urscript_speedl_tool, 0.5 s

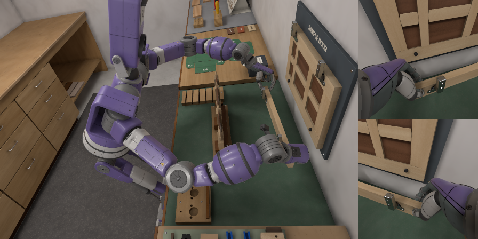R 271 764 558, 2 91 42, 100 0 -5, 14, tips 15 32 124, 24 61 125, 6 61 125, -10 42 56. L 291 762 973, -1 90 -43, -100 1 5, 14, tips 15 -32 124, 24 -61 125, 7 -61 125, -10 -42 56. Base. Camera 908, -13 67 73, 98 19 0

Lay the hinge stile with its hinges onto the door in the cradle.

speedl(in_tool([0.096, -0.023, -0.197, 0.00, 0.00, 0.00]), a=5) # right
rq_move(255) # right
set_thumb([0.000, 0.000, 0.000]) # right
set_index([0.000, 0.000, 0.000]) # right
set_middle([0.000, 0.000, 0.000]) # right
set_ring([0.000, 0.000, 0.000]) # right
speedl(in_tool([0.092, 0.022, -0.199, 0.00, 0.00, 0.00]), a=5) # left
rq_move(255) # left
set_thumb([0.000, 0.000, 0.000]) # left
set_index([0.000, 0.000, 0.000]) # left
set_middle([0.000, 0.000, 0.000]) # left
set_ring([0.000, 0.000, 0.000]) # left
set_base([0.000, 0.000, 0.000])
